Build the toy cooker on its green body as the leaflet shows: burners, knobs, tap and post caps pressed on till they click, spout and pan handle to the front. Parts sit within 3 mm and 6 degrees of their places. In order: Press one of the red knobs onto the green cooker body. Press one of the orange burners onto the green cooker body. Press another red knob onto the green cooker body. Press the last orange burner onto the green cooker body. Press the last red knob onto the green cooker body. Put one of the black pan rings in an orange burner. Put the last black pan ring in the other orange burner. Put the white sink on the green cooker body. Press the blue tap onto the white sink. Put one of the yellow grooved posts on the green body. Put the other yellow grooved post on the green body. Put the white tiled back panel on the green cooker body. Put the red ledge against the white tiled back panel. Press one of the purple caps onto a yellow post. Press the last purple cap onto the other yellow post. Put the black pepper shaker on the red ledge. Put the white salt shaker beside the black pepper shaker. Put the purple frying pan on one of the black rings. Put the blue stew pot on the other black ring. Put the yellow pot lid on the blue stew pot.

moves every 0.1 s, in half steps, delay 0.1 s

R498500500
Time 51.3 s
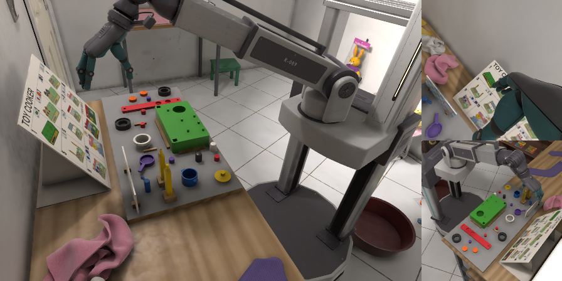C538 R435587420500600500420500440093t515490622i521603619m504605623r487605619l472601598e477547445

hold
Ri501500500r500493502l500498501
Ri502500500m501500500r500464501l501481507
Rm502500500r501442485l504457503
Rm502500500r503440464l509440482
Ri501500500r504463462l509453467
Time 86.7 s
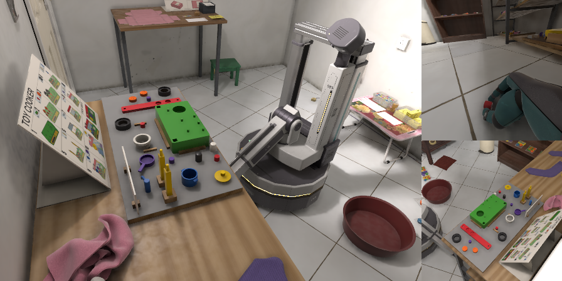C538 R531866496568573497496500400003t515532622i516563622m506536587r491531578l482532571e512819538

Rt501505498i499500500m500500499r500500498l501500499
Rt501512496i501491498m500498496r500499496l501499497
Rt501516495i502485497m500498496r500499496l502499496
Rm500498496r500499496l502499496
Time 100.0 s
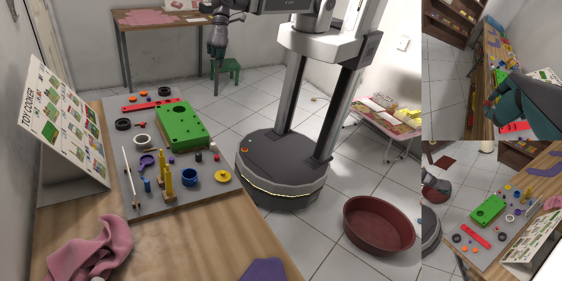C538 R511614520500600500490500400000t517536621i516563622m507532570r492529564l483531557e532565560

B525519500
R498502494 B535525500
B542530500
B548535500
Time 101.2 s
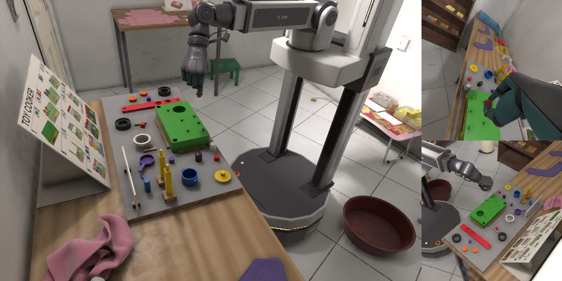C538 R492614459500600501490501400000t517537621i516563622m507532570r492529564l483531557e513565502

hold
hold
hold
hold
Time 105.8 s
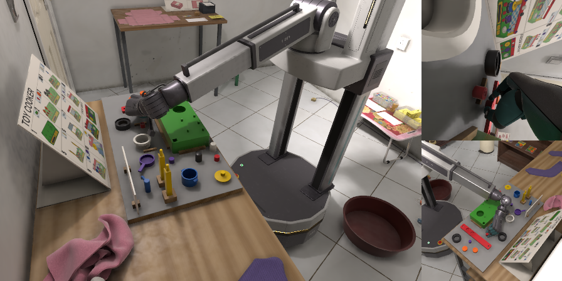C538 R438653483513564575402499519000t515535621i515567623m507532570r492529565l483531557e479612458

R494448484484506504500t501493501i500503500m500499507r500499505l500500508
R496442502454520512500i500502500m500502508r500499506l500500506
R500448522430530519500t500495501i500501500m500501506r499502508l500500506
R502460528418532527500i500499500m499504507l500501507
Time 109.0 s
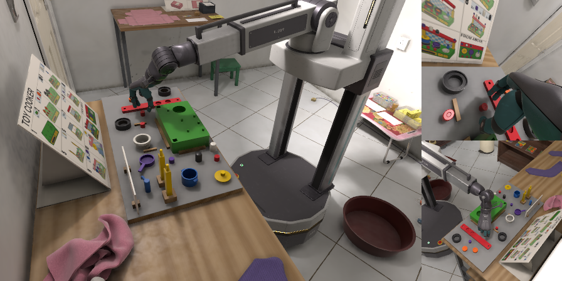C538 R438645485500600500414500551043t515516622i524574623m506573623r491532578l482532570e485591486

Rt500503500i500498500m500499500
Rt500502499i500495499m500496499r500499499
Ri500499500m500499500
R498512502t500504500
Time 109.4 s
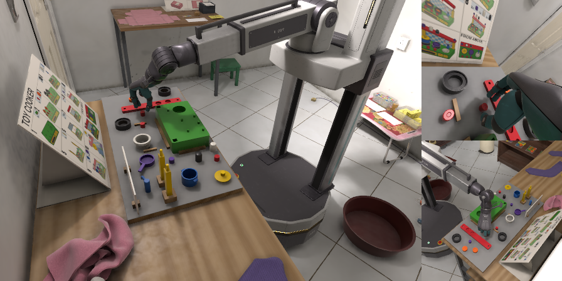C538 R438645485500600500414500551032t515522622i524569623m506569622r491531578l482532570e485591486

R496526506t500505499i500499500m500499500
R496532506t500499500i500499500m500500501
R498528502t500501500i500496500m500497500
R498518500t500503501i500496500m500495500
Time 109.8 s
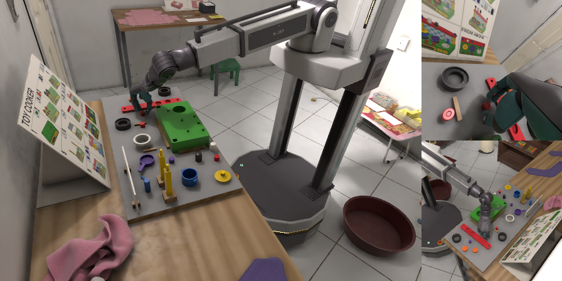C538 R438650485500600500414500551030t515524621i524569623m506569623r492531578l482532570e485595486

Ri500495500m500494500
Rt500504500i500495500m500495500
Rt500505500i500495499m500495500
Rt500505500i500495499m500494500
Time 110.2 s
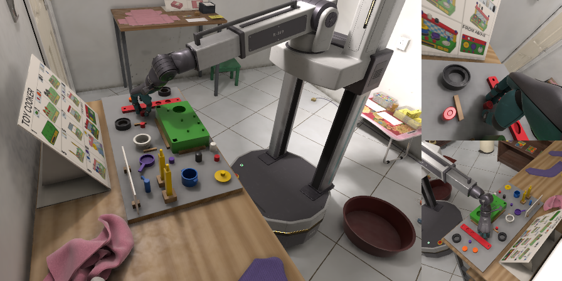C538 R438651485500600500414500551018t515529622i524562623m506561623r492531578l482532570e485596486

Rt500505500m500495500
Rt500502500i500499500m500494500
Rt499500500m500500499
Ri500499500
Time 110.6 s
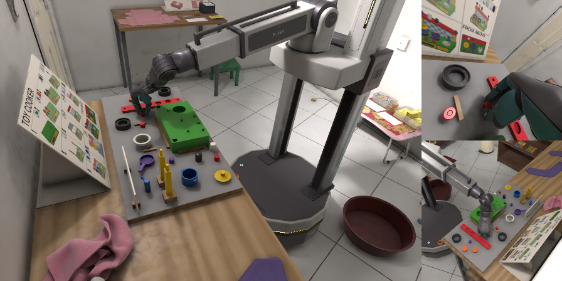C538 R438651485500600500414500551013t515531623i524560622m506558624r492531578l482532570e485596486

Rt500500499i500496499
Ri500495499
Rt500505499i500499500m500499500
Rt501512497i499499500m500496499r500500498l501500499
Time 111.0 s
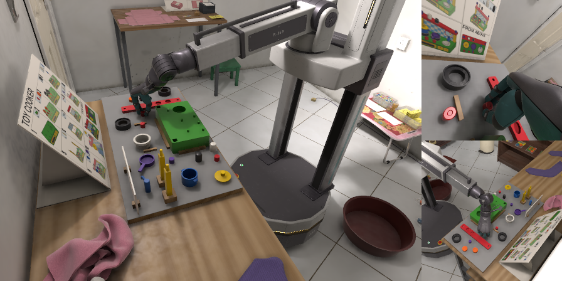C538 R438651485500600500414500551014t515530622i524557622m506559623r492531578l482532570e485596486

Rt501513496i499497499m500496498r500499496l501499496
Rt501511497m499495498l502499496
Rt501511496i499493498m499494497r500499496l502499496
Rt501512496i498493498m499493497r500499496l501499496
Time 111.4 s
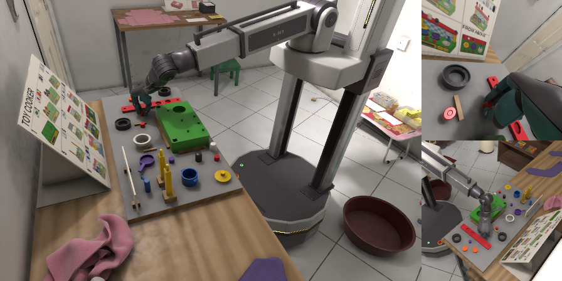C538 R438651485500600500414500551011t515533622i524559622m506559623r492530575l483531566e485596486

Rm500493497r500499496l501499496
R502482500r500499496l501499496
R506454498r500499496l501500497
R528432490r500499496l500500498
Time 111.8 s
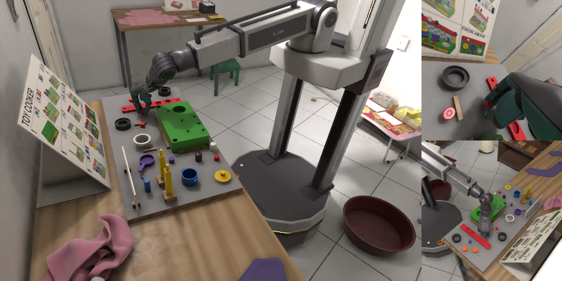C538 R438649485500600500414500551010t515533622i523559622m506558622r492529571l484530561e485595486

R558422479500502500500i499493498r500499496l500500498
R586432469500504500500t502514495i499492498m500493497r500499496l500501498
R602454463500506498500t502516494i499491497m499492496r500500496
R610472459500506498500t502517494i498490497m499491496l500501499
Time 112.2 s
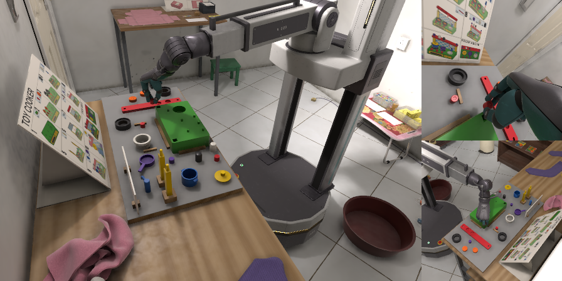C538 R452634481500600500415500553010t515533622i524558622m506558622r492528566l483530557e496583484

R614484457500506498500i498491497
R616494457500506498500r500501498
R612504459500506498500r500501498
R592518465500506498500
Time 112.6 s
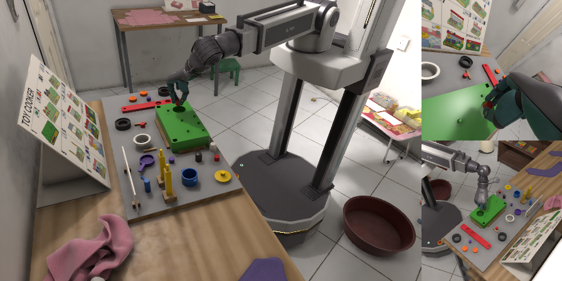C538 R479631472500600500418500557010t515533622i524558622m506557622r492529564l483531556e522579476

R562532477
R530528488
R510514496m500492497
Rt501515495i498492498m500493497
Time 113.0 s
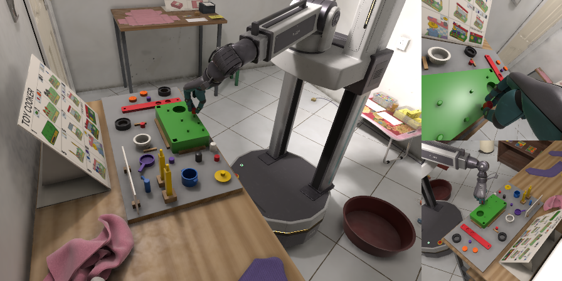C538 R488636469500600500419500558010t515533622i524558622m506558622r492529564l483531556e530583474

Rt501512496i499494498m500495497
Rm500494497
hold
hold
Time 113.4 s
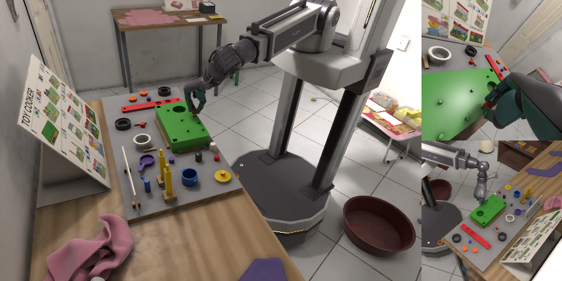C538 R488636469500600500419500558010t515533622i524558622m506558622r492529564l483531556e529583474

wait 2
R496502500
R496506502
R496510502
R498510502
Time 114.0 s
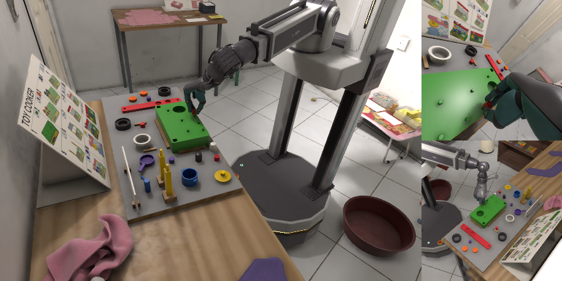C538 R488637469501600500419500558010t515533622i524558622m506558622r492529564l483531556e529583474

R498512500
R498512500
R498510500
hold
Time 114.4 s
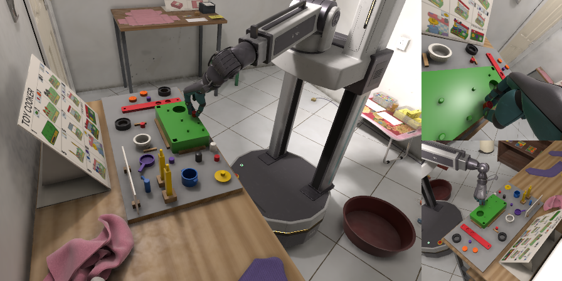C538 R488639469501600500419500558010t515533622i524558622m506558622r492529564l483531556e529585474

hold
hold
R498506502t502519493i498491497m500491496l501500501
R498510502t502524490i497488496m499489495
R496512500
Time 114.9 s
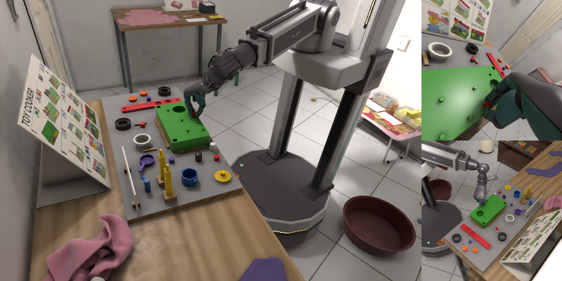C538 R488640469500600500419500558010t515533622i524557622m506557622r492529564l483531556e529586474

R496516500t503529487i497485495m499487494
R498516500t505531485i497484494m500485493
Rt505534482i497482493m500484492
R498506500
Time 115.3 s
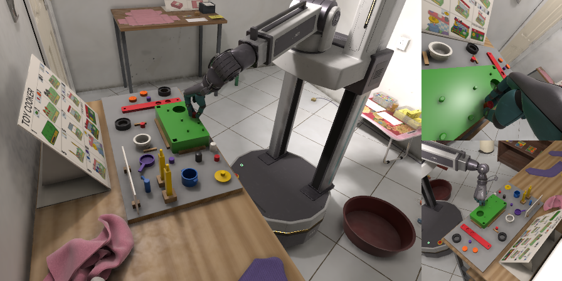C538 R488640469500600500419500558008t514533622i525556621m506556622r492529564l483531556e529587474

R496500500
Rt505533483i492488495m499483491
R496500502
hold
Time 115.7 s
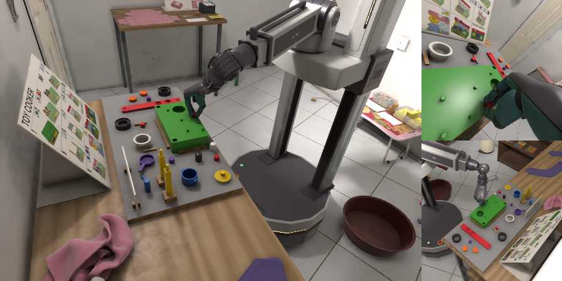C538 R488640468500600500419500558007t514534621i525555621m507558623r492529564l483531556e529587474

Rt506533483i497482493
Rt504524490i499487496m498488494
Rt501508497i498496499m499496498l500500501
Rt499500500i497502501m500501500r500501500l501500500
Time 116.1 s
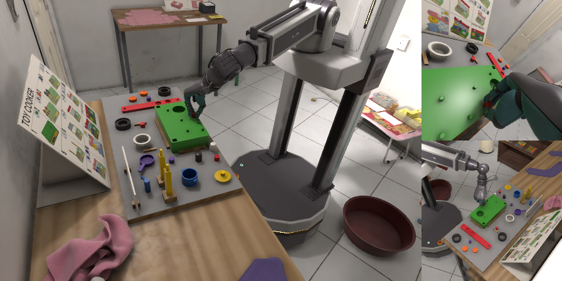C538 R488640469500600500419500558008t515534622i525556622m507558623r492529564l483531556e529586474

Rt499500500i498502500r501500500l501500500
Rt500500499m500501500r500500499l501500500
Rt500500499i499501500m500501500r500500499l499500500
Rt500498499i499503500m500503499r499500500l499500500
Rt500494500i499508501m500508500r499500503l500499504
R496486502t500496500i500510500r499501507l500500505
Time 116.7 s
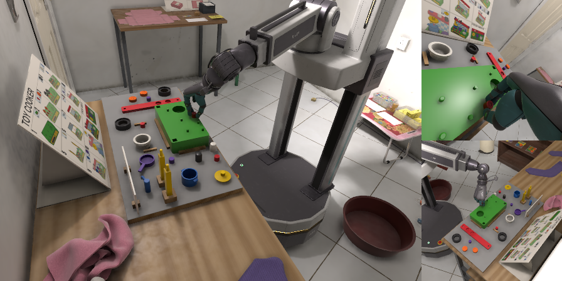C538 R488640469501600500419500558015t514531621i523561622m507561623r493529564l483531556e529586474

R494458504t501499500i501505500m499504500r499501505l500501509
R478442522500496500500t501501501i501500500m499500500r500500503l500500505
R449446551500490500500i501498500r500501503l500500506
R427464575500486500500t500496500i501503500m500504500r500501503l500500505
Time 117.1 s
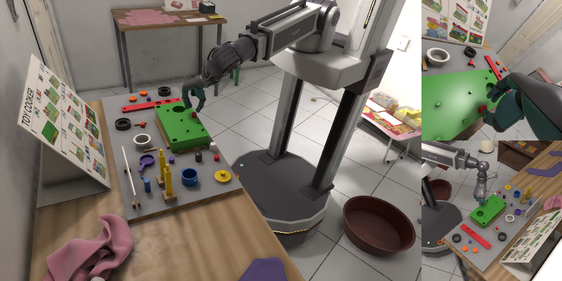C538 R486633470500600500418500557025t515528622i523568623m506567623r492530571l482531563e528581476

R415484585500482500500t500492500i501508500m500508500r500501503
R411502589500482502500t500491500i500509500m500509500r499501503
R411512591500482502500l500501502
R411518591500482502500r500500502l500501502
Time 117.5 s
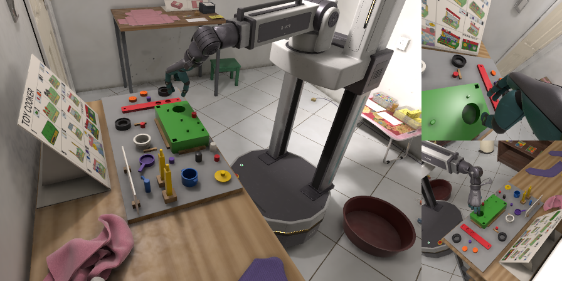C538 R470628487501600500412501547038t515521622i524574623m506574623r492531576l482531568e516577492

R413520589500482502500t500499500l500501502
R413522589502482502500
R413524589502482502500
R413530587500482502500
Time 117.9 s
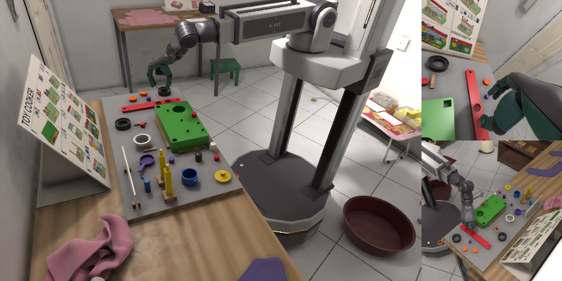C538 R451632506501600500406501535043t515518622i523577623m506577623r492531578l482532570e501580509

R415538585500482502500
R431546569500486502500
R454552548500490502500
R476542524
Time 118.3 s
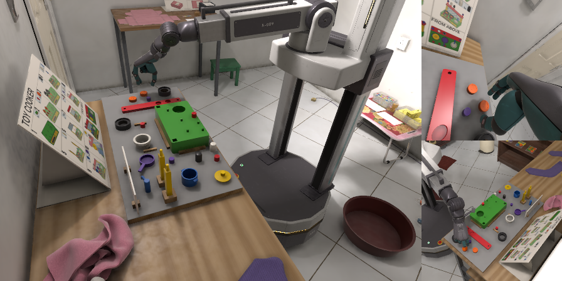C538 R434639522501600500403501523044t515518622i523577623m506577623r492531578l482532570e486586525

R490522508
hold
hold
hold
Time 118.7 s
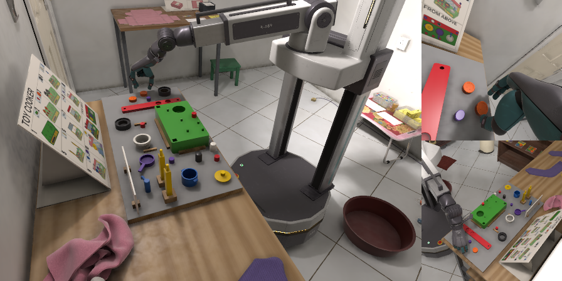C538 R431645526500600500402500521044t515518622i523577623m506577623r492531578l482532570e483591528

hold
hold
R500500498
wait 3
R500516498
R500530498t500502500i500498500m500498500
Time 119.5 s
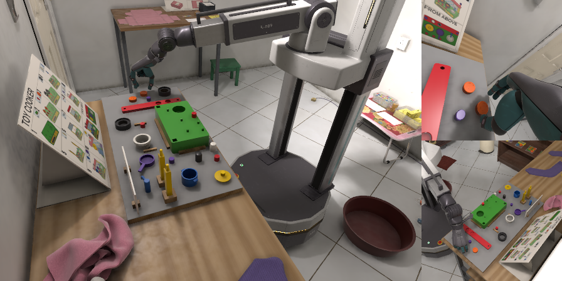C538 R431645525500600500402500521044t515518622i523577623m506577623r492531578l482532570e483591528

R498532498t500506500i500494500m500495500
R498526498m500495500
R500516498t500505500i500494500m500495500
R500506500t500504500i500494500m500495500
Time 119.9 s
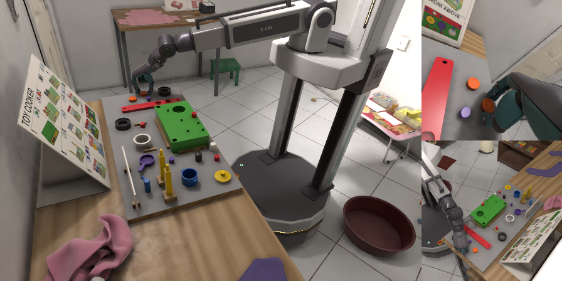C538 R431651525500600500402500521033t515523622i523571623m506572623r492531578l482532570e483596528

Rt500504500i500494500m500495500
Rt500505500i500494500m500495500
Rt501506498m500497499
Rt502520493i499490497m500491496r500499496l501500498
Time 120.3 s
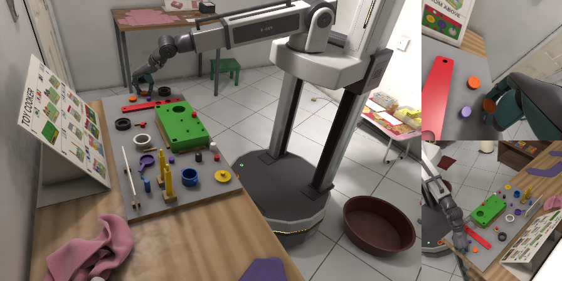C538 R431651525500600500402500521027t515525623i524566623m506567623r492531578l482532570e483596528

Rt504532486i498483495m499485493l502499496
Rt504535484i497481494m499483493r500499496
Ri497481494m499482492r500499496l502500496
Rr500499496l501500496
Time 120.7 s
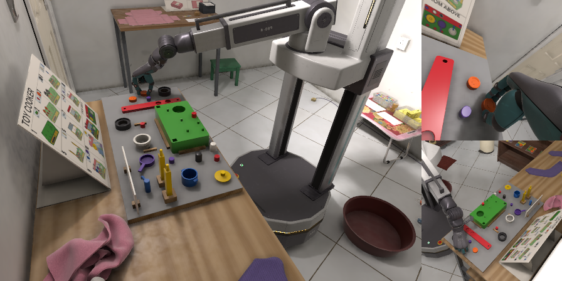C538 R431652525500600500402500521023t515528622i524565623m506567622r492530574l483531566e483596528

R500496498r500499496l501499496
R502476492r500499496l501499496
R510454482500498500500r500499496l501500496
R530444456t505534484r500499496
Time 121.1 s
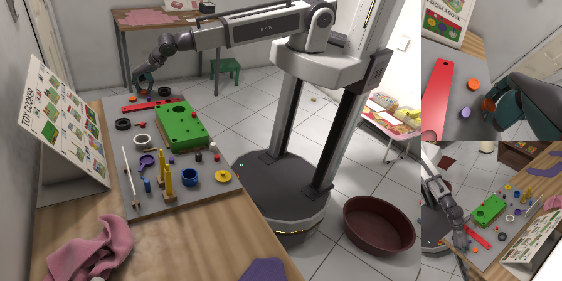C538 R432648524500600500402500521023t515528622i525564623m506567622r492529570l484530560e483595527

R549446428r500499496
R561458411r500500496l500501498
R563468405500498498500
R565476403
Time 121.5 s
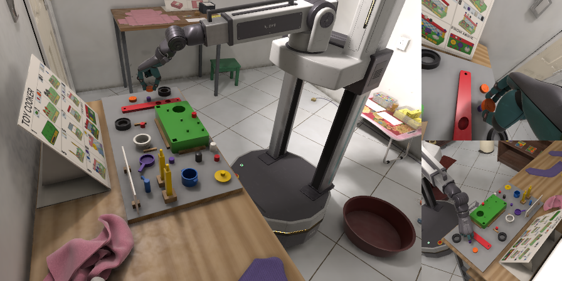C538 R443638509500600500402500520023t515528622i525564623m506567622r492528566l484531557e493586517

R567480401r500500497
R567482401500498500500
R567482401
R567484401498498498500
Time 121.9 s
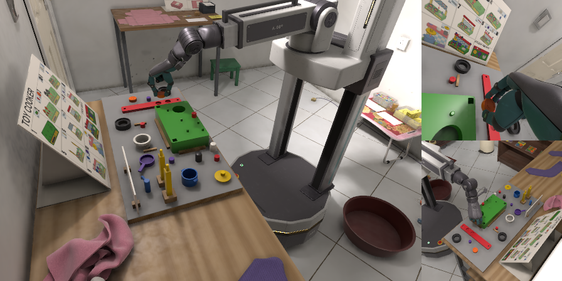C538 R457633489499600501402499519023t515528622i525564623m506567622r492528564l483531556e506581501

R567488401498498498500
R565496401
R561508407500498498500
R547524430
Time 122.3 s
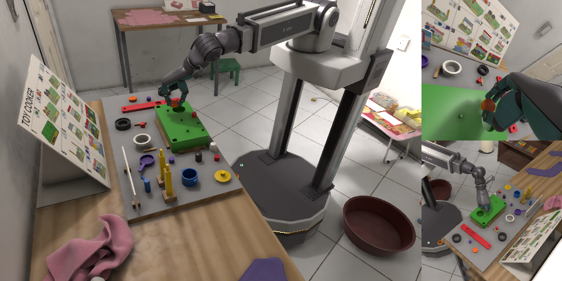C538 R472631469500600500402499518023t515528622i525564623m506567622r492528564l483531556e518579485

R528534458
R512526480i495481494
hold
hold
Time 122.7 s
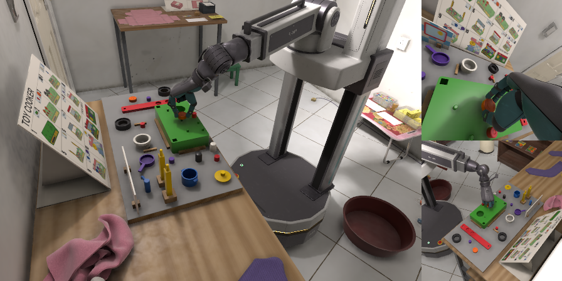C538 R478636461500600501402500518023t515528622i523565623m506567622r492528564l483531556e524583477

hold
hold
hold
R496500502
hold
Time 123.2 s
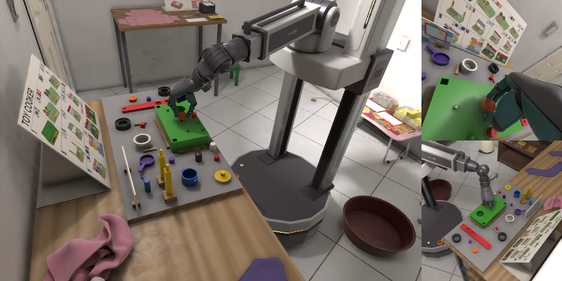C538 R478636461500600500402500518023t516528622i522565623m505567622r492528564l483531556e524583477

hold
hold
R496504500
R494508500
R494510500
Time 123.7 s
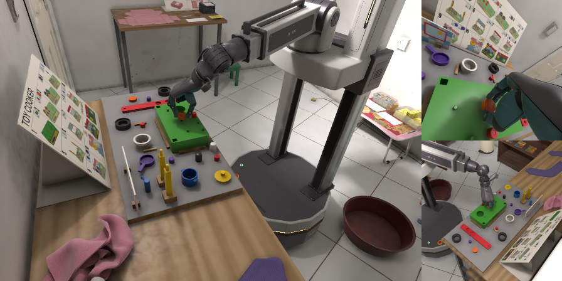C538 R478637461500600500402500518023t516528622i522565623m505567622r492528564l483531556e523583477

R496510500
R498512500t503534484m500483493
R498512500
R498510500
